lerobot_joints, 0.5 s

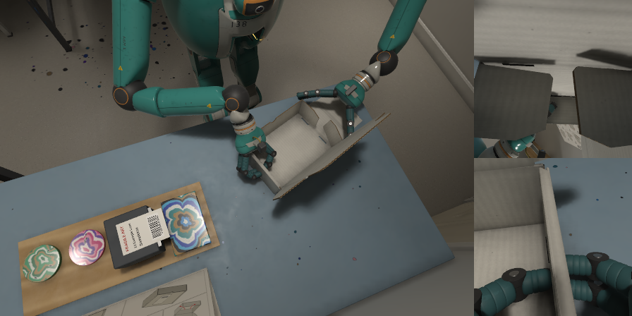R joints 35 37 -37 114 12 -78 139, 529 -161 25, 70 4 -71, 8 -100 3, 5, tips 0 -8 128, 12 13 130, -12 14 130. L joints 63 63 -76 99 -40 25 11, 470 76 50, 17 -85 -50, 98 19 1, 126, tips 0 101 126, 12 -100 130, -12 -103 128. Torso joints 479. Base. Camera 671 -354 742, -28 20 -94, 47 88 4
{"right_j1.pos": 35.1, "right_j2.pos": 36.7, "right_j3.pos": -36.8, "right_j4.pos": 114.0, "right_j5.pos": 11.8, "right_j6.pos": -78.3, "right_j7.pos": 139.0, "right_grip.pos": 4, "right_thumb_x.pos": 0.0, "right_thumb_y.pos": -8.3, "right_thumb_z.pos": 127.7, "right_index_x.pos": 11.5, "right_index_y.pos": 12.6, "right_index_z.pos": 129.9, "right_middle_x.pos": -11.5, "right_middle_y.pos": 13.9, "right_middle_z.pos": 129.8, "left_j1.pos": 62.9, "left_j2.pos": 62.8, "left_j3.pos": -76.5, "left_j4.pos": 98.9, "left_j5.pos": -39.6, "left_j6.pos": 25.1, "left_j7.pos": 11.2, "left_grip.pos": 100, "left_thumb_x.pos": 0.0, "left_thumb_y.pos": 101.1, "left_thumb_z.pos": 125.9, "left_index_x.pos": 11.5, "left_index_y.pos": -100.4, "left_index_z.pos": 129.9, "left_middle_x.pos": -11.5, "left_middle_y.pos": -102.9, "left_middle_z.pos": 128.5, "t1.pos": 479.3, "forward.pos": 0.0, "left.pos": 0.0, "turn_left.pos": 0.0}

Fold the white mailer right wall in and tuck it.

{"right_j1.pos": 35.1, "right_j2.pos": 36.7, "right_j3.pos": -36.8, "right_j4.pos": 114.1, "right_j5.pos": 11.7, "right_j6.pos": -78.2, "right_j7.pos": 139.1, "right_grip.pos": 0, "right_thumb_x.pos": 0.0, "right_thumb_y.pos": 5.0, "right_thumb_z.pos": 117.4, "right_index_x.pos": 11.5, "right_index_y.pos": 1.2, "right_index_z.pos": 124.7, "right_middle_x.pos": -11.5, "right_middle_y.pos": 4.4, "right_middle_z.pos": 125.7, "left_j1.pos": 63.3, "left_j2.pos": 60.5, "left_j3.pos": -76.6, "left_j4.pos": 96.5, "left_j5.pos": -39.7, "left_j6.pos": 25.8, "left_j7.pos": 10.9, "left_grip.pos": 100, "left_thumb_x.pos": 0.0, "left_thumb_y.pos": 97.5, "left_thumb_z.pos": 129.5, "left_index_x.pos": 11.5, "left_index_y.pos": -96.2, "left_index_z.pos": 132.1, "left_middle_x.pos": -11.5, "left_middle_y.pos": -97.9, "left_middle_z.pos": 131.5, "t1.pos": 479.3, "forward.pos": 0.0, "left.pos": 0.0, "turn_left.pos": 0.0}
